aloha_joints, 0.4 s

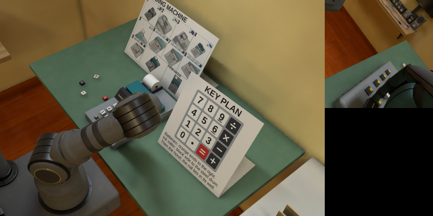R joints 43 50 56 129 -8 25 -91, 325 157 70, 0 -1 -100, -20 98 -1, 6, tips 13 26 105, 14 51 105, 6 37 54. Torso joints 586. Base. Camera -51 -571 1101, 41 52 -75, 79 -61 1
[0.747, 0.869, 0.970, 2.245, -0.140, 0.429, -1.587, 0.07, 0.013, 0.026, 0.105, 0.014, 0.051, 0.105, 0.006, 0.037, 0.054, 0.586, 0.000, 0.000, 0.000]

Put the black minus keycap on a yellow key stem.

[0.604, 0.857, 0.928, 2.233, -0.062, 0.238, -1.420, 0.00, 0.015, 0.037, 0.102, 0.015, 0.041, 0.102, 0.006, 0.038, 0.053, 0.586, 0.000, 0.000, 0.000]
